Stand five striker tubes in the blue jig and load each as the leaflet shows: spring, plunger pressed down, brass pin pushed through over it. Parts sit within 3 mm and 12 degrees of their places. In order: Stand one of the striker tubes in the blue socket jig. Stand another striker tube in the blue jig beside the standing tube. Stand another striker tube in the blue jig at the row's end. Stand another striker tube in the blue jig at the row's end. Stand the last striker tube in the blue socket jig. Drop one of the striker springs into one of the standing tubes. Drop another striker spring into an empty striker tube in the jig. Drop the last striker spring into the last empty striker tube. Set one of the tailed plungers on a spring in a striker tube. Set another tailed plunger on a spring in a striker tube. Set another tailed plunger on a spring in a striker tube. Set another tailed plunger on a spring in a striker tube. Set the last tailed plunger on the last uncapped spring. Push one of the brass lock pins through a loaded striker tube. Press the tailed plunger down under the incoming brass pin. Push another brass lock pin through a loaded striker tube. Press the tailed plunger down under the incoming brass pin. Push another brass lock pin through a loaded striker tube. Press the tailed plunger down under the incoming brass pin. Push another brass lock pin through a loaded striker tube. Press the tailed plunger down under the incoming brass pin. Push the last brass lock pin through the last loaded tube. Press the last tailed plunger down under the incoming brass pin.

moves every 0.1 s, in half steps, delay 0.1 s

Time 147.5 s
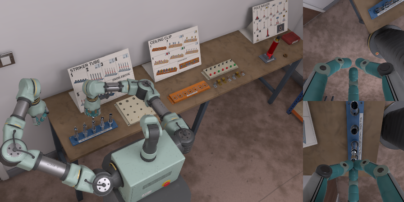C551 R460872514499600503503503400001t500491647i507504646m493504646e529823524 L404825464500600500585500553009t500513647i511494646m489494647e403780395

R504510498
R503520499
R503534499
R503546499
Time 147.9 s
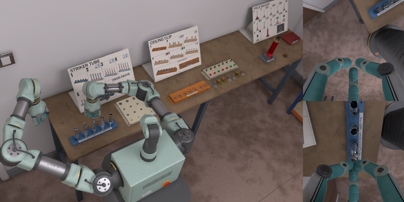C551 R460876514499600503503503400001t500491647i507504646m493504646e530825524 L404825464500600500585500553009t500513647i511494646m489494647e403780395

R503552499
R504548498
R504536498e500540493
R503520499
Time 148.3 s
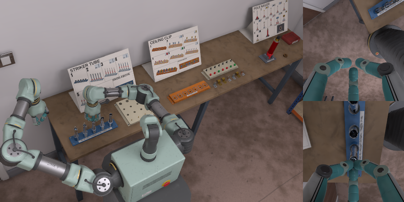C551 R460885514499600503503503400001t500491647i507504646m493504646e530832523 L403825464500600500585500553009t500513647i511494646m489494647e403780395

hold
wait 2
Ri497498498m503498498
Rt500501499i499499499m501499499
Rt500499500i501500500m499500500
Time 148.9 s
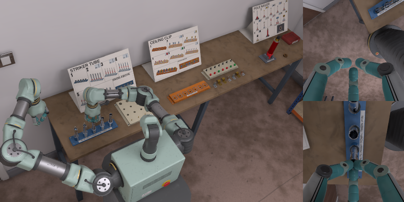C551 R460887514499600503503503400001t500491647i507504646m493504646e530835523 L404825464500600500585500553009t500513647i511494646m489494647e403780395

Rt500498500i502501500m498501500
Rt500497500i503502500m497502500
Rt500496500i504502500m496502500
Rt500495500i505503500m495503500
hold
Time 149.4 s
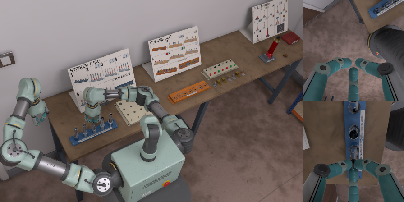C551 R460887514499600503503503400008t500488647i510506646m490506646e530835523 L404825464500600500585500553009t500513647i511494646m489494647e403780395

hold
hold
R504494498
R503478499
